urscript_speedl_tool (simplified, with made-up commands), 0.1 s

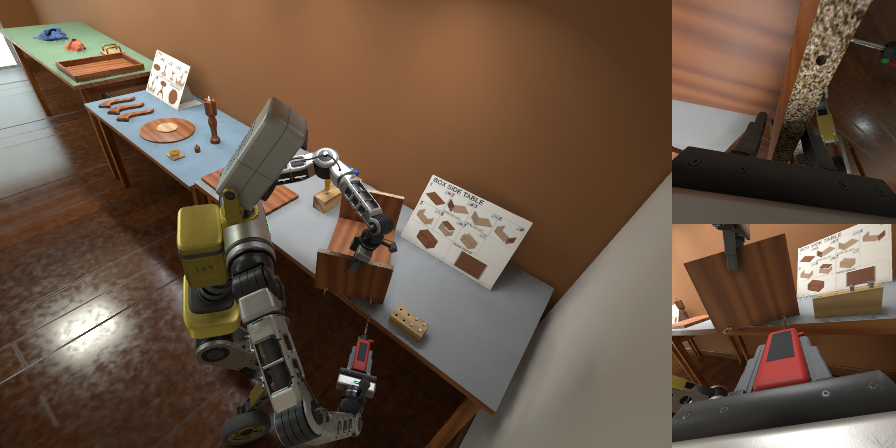R 180 1026 549, 22 -1 97, 97 0 -22, 42. L 142 883 789, -28 96 6, -23 -1 -97, 45. Base. Camera 1780, 6 66 75, 100 -9 0

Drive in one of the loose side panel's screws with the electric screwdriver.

right: speedl(in_tool([0.000, 0.000, 0.000, 0.00, 0.00, 0.00]), a=5)
right: rq_move(181)
left: speedl(in_tool([-0.033, -0.010, -0.127, 0.00, 0.00, 0.00]), a=5)
left: rq_move(151)
set_base([0.000, 0.000, 0.00])
